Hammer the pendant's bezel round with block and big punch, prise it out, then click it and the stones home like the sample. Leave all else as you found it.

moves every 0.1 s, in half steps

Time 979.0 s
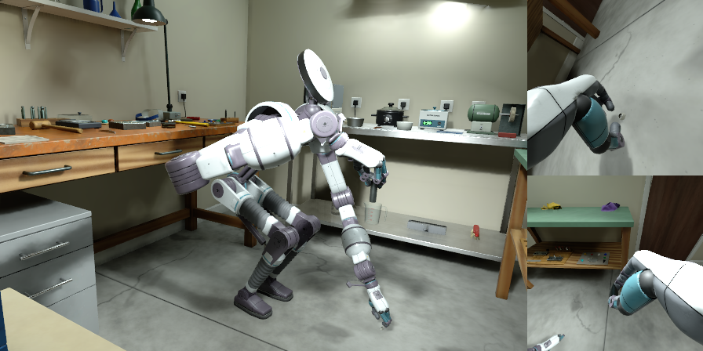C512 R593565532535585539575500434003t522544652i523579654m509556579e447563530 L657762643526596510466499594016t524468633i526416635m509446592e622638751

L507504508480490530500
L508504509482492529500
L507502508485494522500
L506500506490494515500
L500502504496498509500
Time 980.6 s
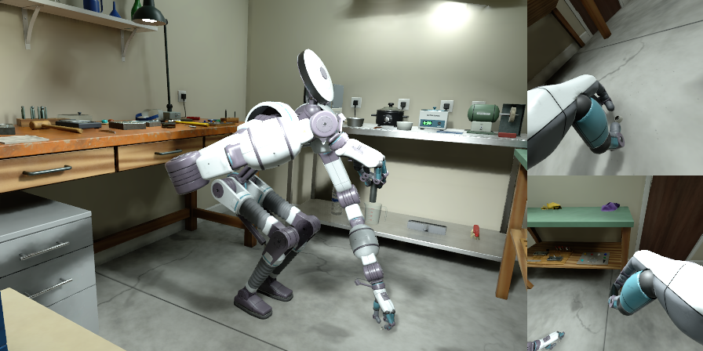C512 R593566532535585539575500434003t522544652i523579654m509556579e447563530 L658767640502600496459504591016t524468633i526416635m509446592e628636748

L499518494
L502514499
L500510500498500501500
hold
hold
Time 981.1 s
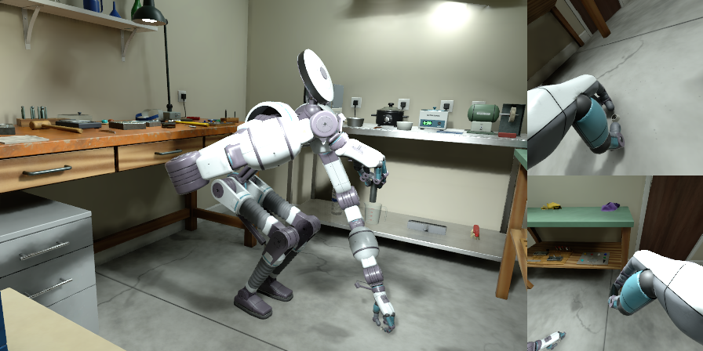C512 R593565532535585539575500434003t522544652i523579654m509556579e447563530 L658769640501600496459505591016t524468633i526416635m509446592e627637745

hold
L500500500
hold
L500502500
hold
L500502500
L500502500
Lt500497500i500503500
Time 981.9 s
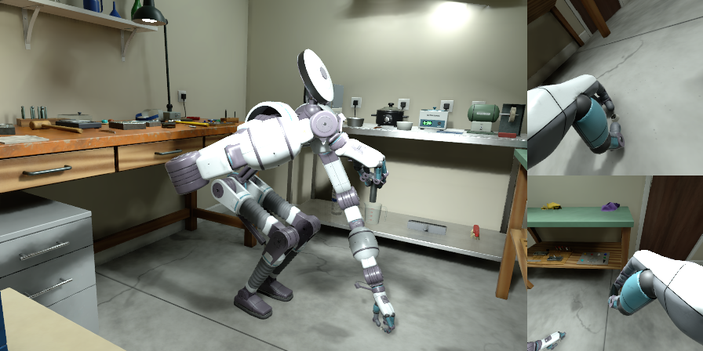C512 R593566532535585539575500434003t522544652i523579654m509556579e447563530 L658770640501600496459505591016t524468633i526416635m509446592e627637745

Lt500495500i500505500
hold
Li501505500
Li501505500
Lt500499500i501505500
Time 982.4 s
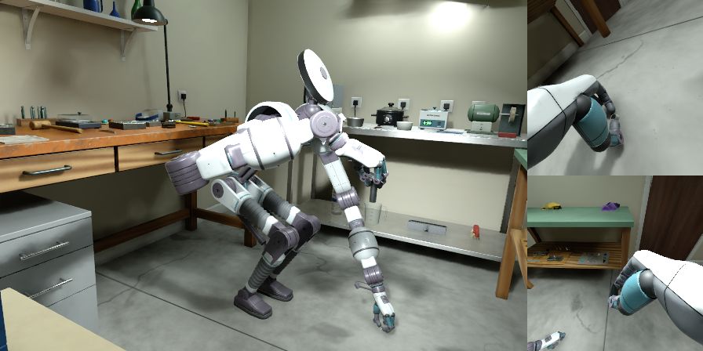C512 R593566532535585539575500434003t522544652i523579654m509556579e447563530 L658770640501600496459505591008t524463633i527423635m509446592e627638745

Lt500498500i500505500
Lt500497500i500505500
Lt500496500i500505500
Lt500500499i500501499
Lt501497498i501503498m500500498
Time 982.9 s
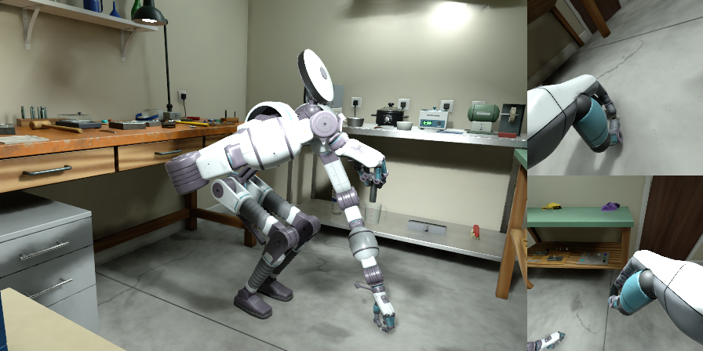C512 R593565532535585539575500434003t522544652i523579654m509556579e447563530 L658770640501600496459505591004t524461634i527428636m509446592e627637745

L500502500m500501496
Lt501495498i501504498
Lt500495499m500500496
L500502500m500500496
Lm500500496
